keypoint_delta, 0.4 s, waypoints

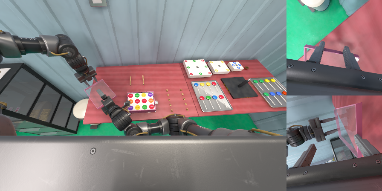R -233 498 279, -65 23 73, 15 97 -17, 100. L -362 551 424, -4 100 4, 75 0 67, 48. Base. Head 0 60. Camera 598, 0 86 50, 100 0 0

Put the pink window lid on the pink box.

R560477514476499473476491482 L535477480489500501508500495 B500500501
